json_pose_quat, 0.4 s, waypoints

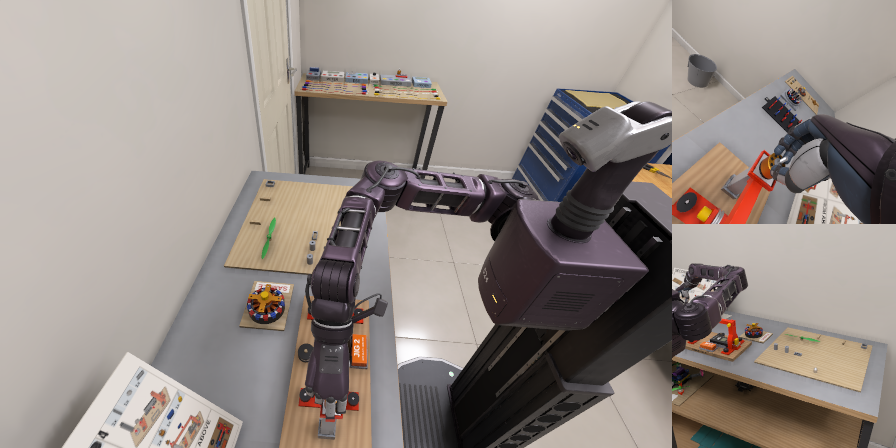R 437 229 1057, 2 3 -100, -4 100 3, 10, tips 12 28 103, 20 53 105, 5 49 102, -8 34 51, -18 33 47. Base. Camera 444 426 1614, 2 -75 -66, -100 -7 4
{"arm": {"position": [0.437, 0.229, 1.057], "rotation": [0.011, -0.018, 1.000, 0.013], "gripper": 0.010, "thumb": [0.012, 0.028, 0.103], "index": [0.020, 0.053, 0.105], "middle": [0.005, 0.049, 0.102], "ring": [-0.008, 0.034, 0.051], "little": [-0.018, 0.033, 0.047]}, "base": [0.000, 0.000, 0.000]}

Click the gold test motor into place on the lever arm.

{"arm": {"position": [0.438, 0.229, 1.057], "rotation": [0.009, -0.021, 1.000, 0.007], "thumb": [0.013, 0.028, 0.103], "index": [0.020, 0.050, 0.105], "middle": [0.005, 0.053, 0.104], "ring": [-0.008, 0.034, 0.049], "little": [-0.018, 0.034, 0.044]}}
